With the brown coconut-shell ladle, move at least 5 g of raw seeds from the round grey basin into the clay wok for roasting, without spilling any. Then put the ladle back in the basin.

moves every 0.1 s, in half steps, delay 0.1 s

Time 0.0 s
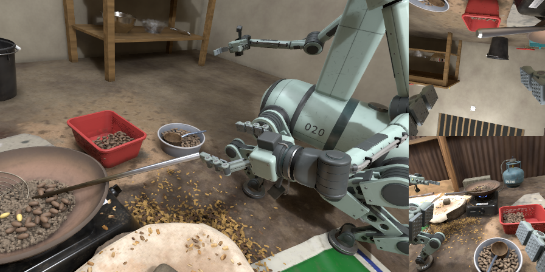C530 R534553542450511414422538550116e635527551 L521571371435529570438532429116e628537378

hold
L491494511497504500500
L479482527493510499496
L468472543487516500500
L460466553482520500493
L452460562479522500500
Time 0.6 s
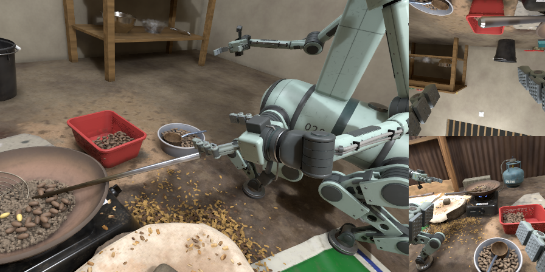C530 R534553542450511414422538550116e635527551 L514566379443536574430526434108e624537373

L450458570477524499496
L450458576474524499500
L453460576472524502496e439506461
L456464576470522504500
L459468575470520504496
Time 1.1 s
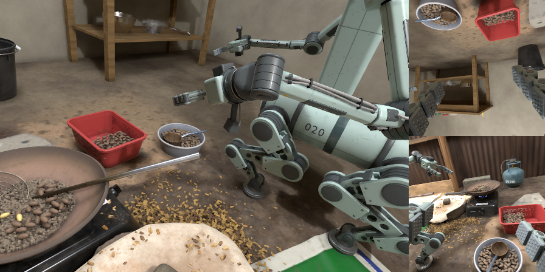C530 R534553542450511414422538550116e635528551 L501555400460555573416510446100e609538362

L463470576471518506500
L466474576469516508496
L470480575469514508500
L474484573469512508496
L480488572468510509500
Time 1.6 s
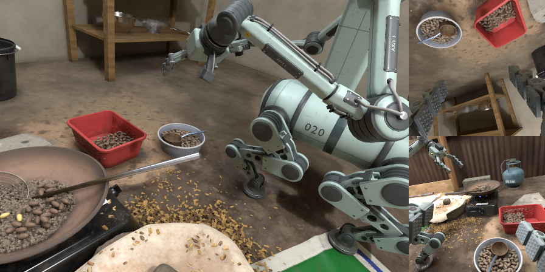C530 R534553542450511414422538550116e635528551 L492549421466573559409491459088e586537355

L484492571467510511495
L488498569468510512500
L492502567470508514496
L495506567470508514500
L498510564470508514495
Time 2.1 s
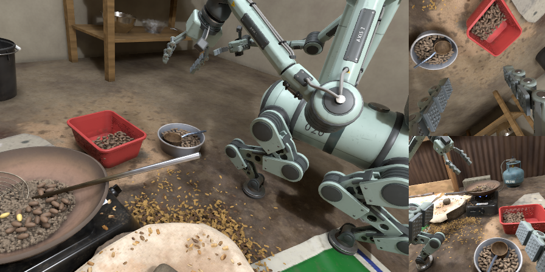C530 R534553542450511414422538550116e635528551 L489549440460584537409469473079e562536359

L502516562468506515500e446514559
L505520562470506516495e466528579
L509526563470508516500e473524574
L513532561470508516495
L516536558469508518500e489518567
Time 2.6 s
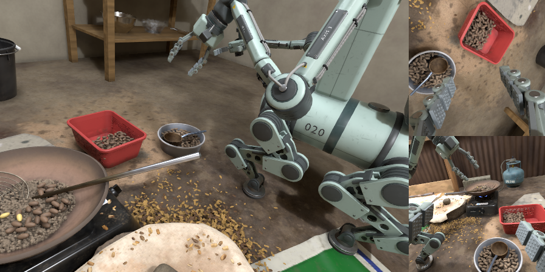C530 R534553542450511414422538550116e635527551 L490555457448585514414449491064e550541377

L518540558470508516495e514530578
L521546561472510518500e540536582
L524552558472510518494e541530572
L527560558470512516500e531518559
L530568557471514515500e537516555
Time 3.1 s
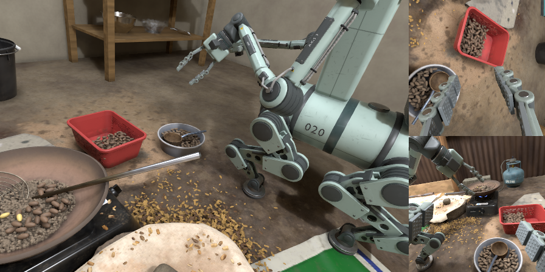C530 R534553542450511414422538550116e635527551 L496569473435576495424437515053e557548398

L526554543480512511500e515508534
L513526519e473492503
Le444478486
Le438474483
L506520511494504500494
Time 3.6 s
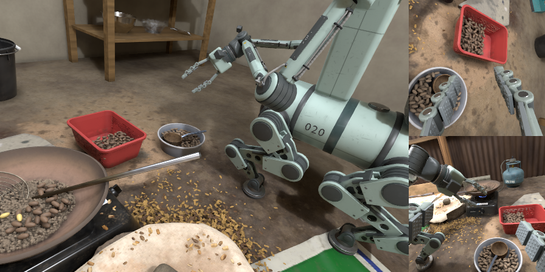C530 R534553543450511414422538550116e635527551 L500576479431572492429434525053e550546400

L519554533483510504500
L530580547478516504500
L532588549478520504500e499498547
L532594546479524500500e483490544
L527594542480524496500e478486544
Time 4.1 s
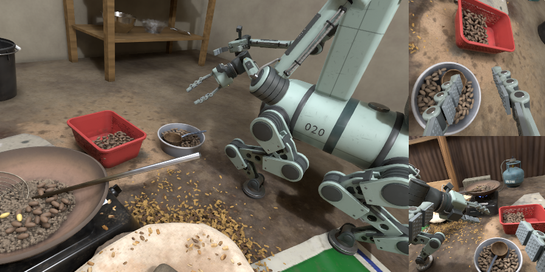C530 R534553542450511414422538550116e635527551 L506596490426567489437439548047e550545412

L526596541484526491500e486490544
L521596537485526487500e497492540
L519590530486526485500e504494535
L515578526487524484500
L511566520490520484500
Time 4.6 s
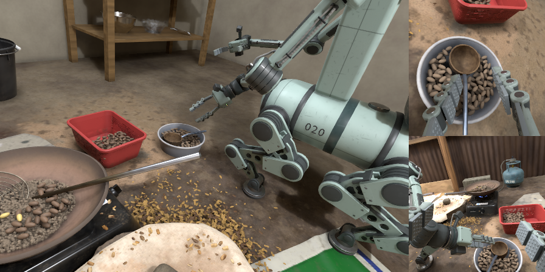C530 R534553542450511414422538550116e635527551 L512621499431572494446454570047e550543424

L511552515493516486500
L506532508498512490500
L503512505500506494500
hold
L500500500
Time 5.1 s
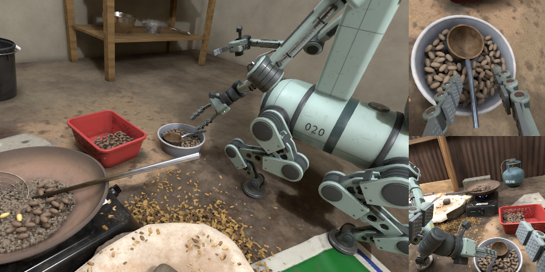C530 R534553542450511414422538550116e635527551 L513628501436577497449460576047e551543427

hold
L496512499500500500494
L490530499e500496518
L484546500500500500486e501492530
L482556500e503488542
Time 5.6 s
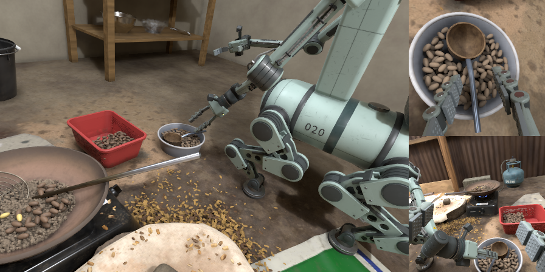C530 R534553542450511414422538550116e635528551 L511635501436576497449460576044e552542431

L484546500e500484540
L492518501e488484524
Le481484510
Le479486509
L500502500500502500495e481486510
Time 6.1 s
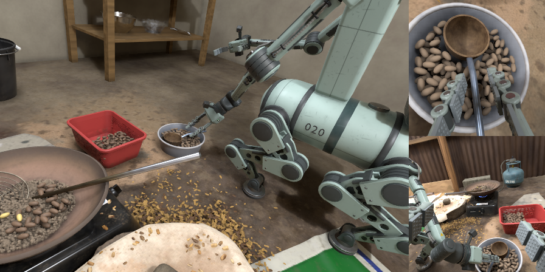C530 R534553542450511414422538550116e635527551 L509640501435576497449460576033e549538438

L494512500
L487524500
L490524499
L496512499
L500502500e495492509
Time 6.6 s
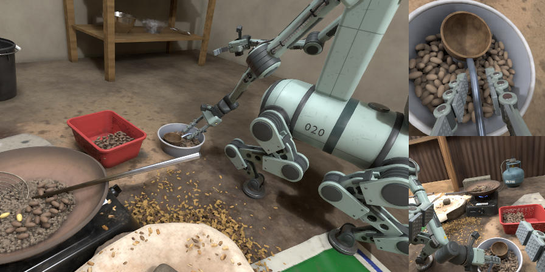C530 R534553542450511414422538550116e635528551 L507645501435576498450460576028e552537443

L500502500e492490512
L494508500
L493514499
L496510499
hold
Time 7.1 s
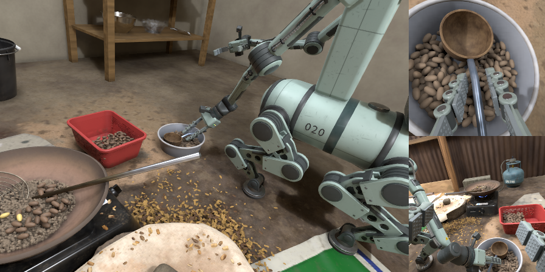C530 R534553542450511414422538550116e635527551 L506647501435576498450460576028e554536447

hold
L500500500500500500471
hold
hold
hold
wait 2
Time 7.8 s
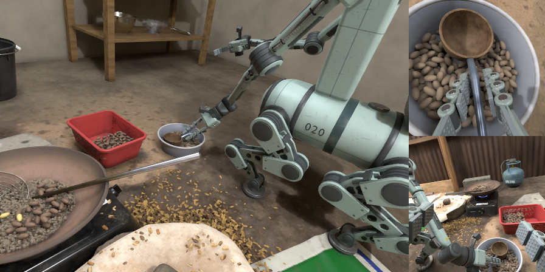C530 R534553542450511414422538550116e635527551 L506647501435576498450460576010e554536447

hold
hold
hold
hold
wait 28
L503488497490508499500
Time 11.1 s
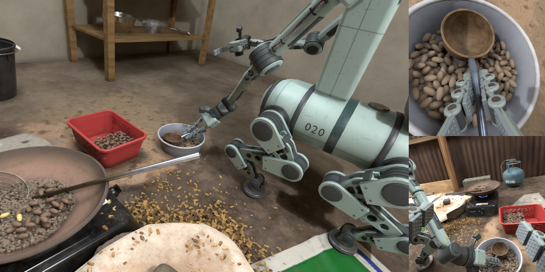C530 R534553542450511414422538550116e635527551 L506647501435576498450460576009e554536447

L507478492480518499500
L507476485473526498500
L509482481467532495500
L508488478461536496500
L508490475457540497500
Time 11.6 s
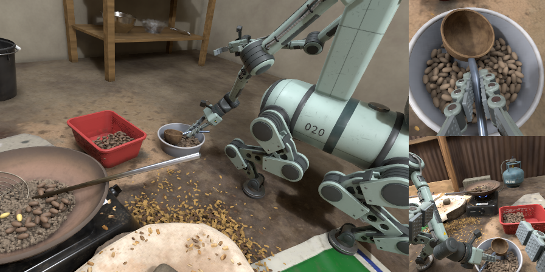C530 R534553542450511414422538550116e635527551 L508642497437577494471484595009e544535439

L508492475457540497500e480490499
L504492474459538496500e480488501
L502490476457538495500
L501490474457540495500
L499490473459540496500
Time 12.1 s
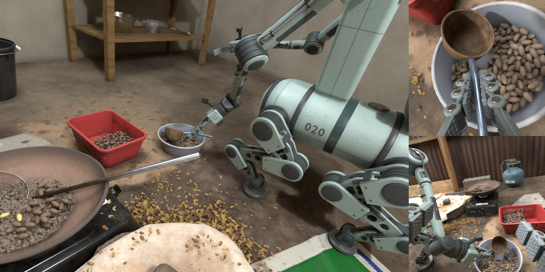C530 R534553542450511414422538550116e635527551 L509639489436576487510524597009e539532438

L495488475459538496500
L494488476457538495500
L493488478457538492500
L490484481458540490500e476482503
L489482482460540492500e476478506
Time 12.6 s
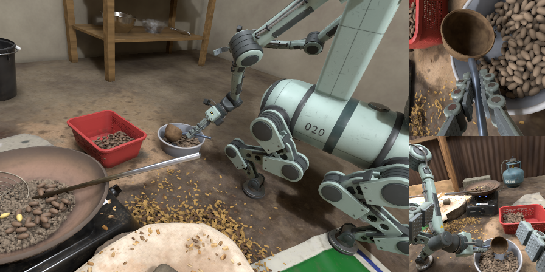C530 R534553542450511414422538550116e635527551 L508636483436574482546556569009e533529437

L487482484460538492500e481480507
L486482485458536490500e484482510
L485480490457536489500
L484480494455538491500
L484482497457538492500
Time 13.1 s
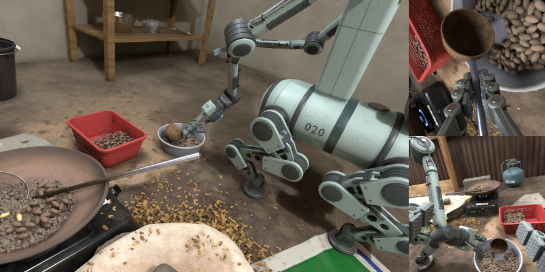C530 R534553542450511414422538550116e635527551 L504631480435572476569569522009e529523439

L482482500458538490500
L480484501458536487500
L480484504458536487500
L484486510457536489500e511500518
L485490514456534493500e524508524
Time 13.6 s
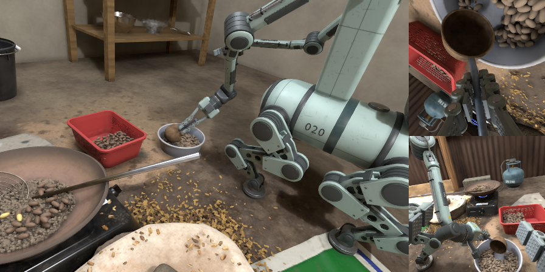C530 R534553542450511414422538550116e635527551 L499626481434569470575559469009e529520444

L488500514459530496500
L491508516463528497500
L494512513473522498500e545524518
L498512509484514497500e533522505
L499508502
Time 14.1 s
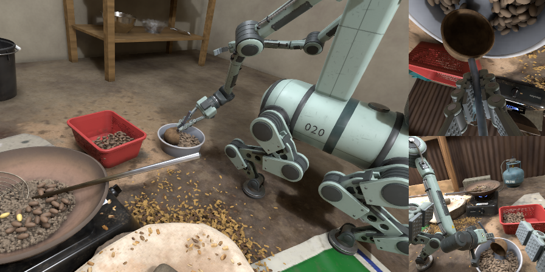C530 R534553542450511414422538550116e635527551 L496628484429562466566542438009e540526450

hold
L500500500500500500500
hold
hold
hold
L500504500
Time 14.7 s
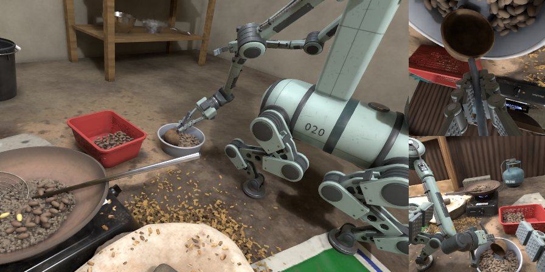C530 R534553542450511414422538550116e635527551 L496629484429562466566541437009e540526450

L500508500
L500510500
L500510500
L500510500
L500510500
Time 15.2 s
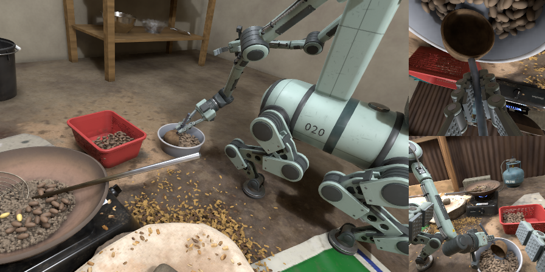C530 R534553542450511414422538550116e635527551 L496631484429562466566541437009e544528451

L502510501
L500508500
L500508500
L500500500
hold
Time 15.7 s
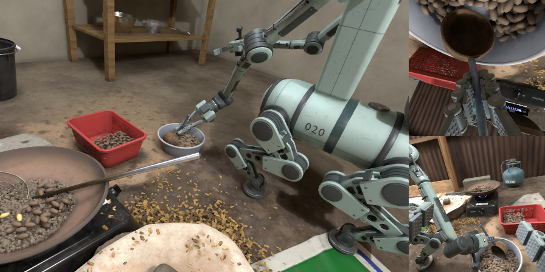C530 R534553542450511414422538550116e635527551 L496632484429561466566541437009e546529451

hold
hold
hold
hold
L509502502
L518504507
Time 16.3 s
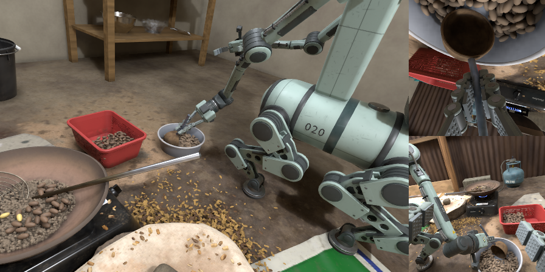C530 R534553542450511414422538550116e635527551 L497632484429561466566541437009e546529451

L525504511
L529504512498502499500
L534504513
L537504516
L538504517
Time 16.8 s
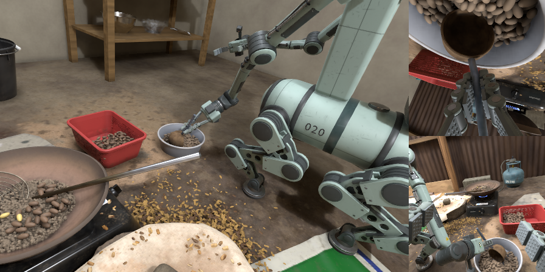C530 R534553542450511414422538550116e635527551 L504632488428560466565542437009e552530454

L537504516
L537504516
L537504516
L537504516
L537504516
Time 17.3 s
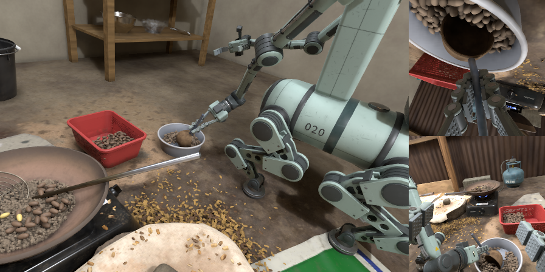C530 R534553542450511414422538550116e635527551 L512632491428560466565542437009e559531457

L534504516501500493500
L528504514503500487500
L509504505507500477500
L488502495510500467500
L479502490511500459500
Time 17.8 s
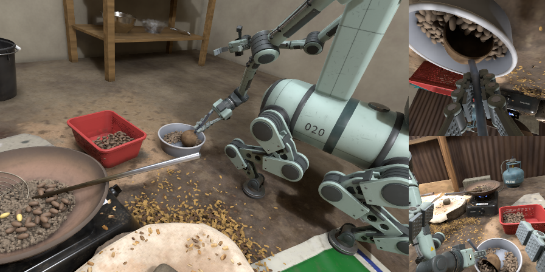C530 R534553542450511414422538550116e635527551 L515632493436571469570536439010e546528453

L479502490513500458500
L479502490511500459500
L477502490511500459500
L478502489513502461500
L479502490513502461500
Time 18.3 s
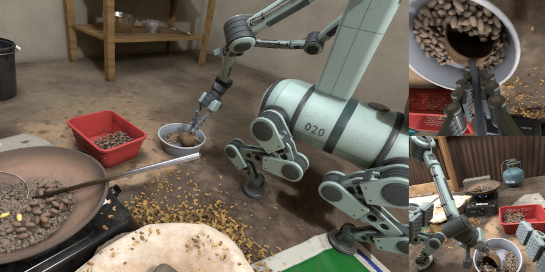C530 R534553542450511414422538550116e635527551 L508631491466592479580516442010e526521438

L480500493514500462500
L478496492514500462500
L478490492513498464500
L480486493514494465500
L481484491515488468500
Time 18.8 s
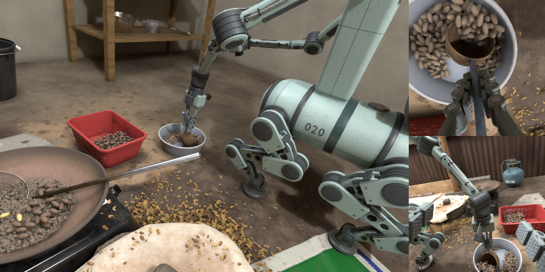C530 R534553542450511414422538550116e635527551 L503630488501600491583494444010e519518427

L482484490513482469500
L484484488511478472500
L486484485511476472500
L491484487512474474500
L491486487514474478500
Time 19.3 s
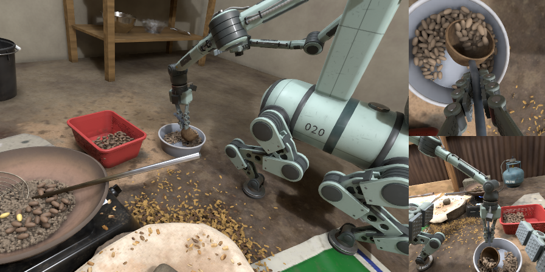C530 R534553542450511414422538550116e635527551 L499626485528596506589477460010e517519421

L493486486513476479500
L495488488513478479500
L495490490512480484500
L498492493510484488500
L498494496507490492500
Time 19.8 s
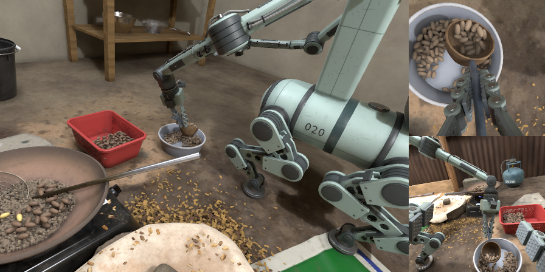C530 R534553542450511414422538550116e635527551 L497623482540588524590465475010e518521413

hold
hold
hold
hold
hold
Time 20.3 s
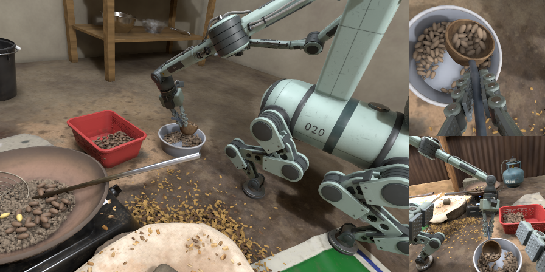C530 R534553542450511414422538550116e635527551 L497622482541587525590464476010e518521413

hold
L497490495507494495500
L494480489512488492500
L486472480515482489500
L480466477518480489500
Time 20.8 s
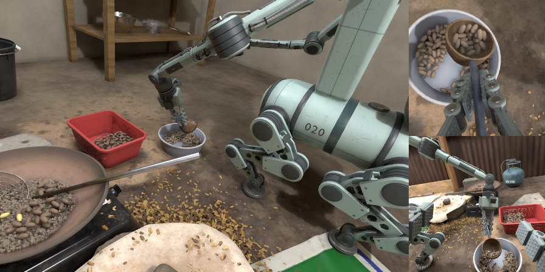C530 R534553542450511414422538550116e635527551 L496619480543583535590462481010e517521406

L468462467518478489500
L455458461515476492500
L443456453511476494500
L438454449510478495500e491476452
L435454447508478497500
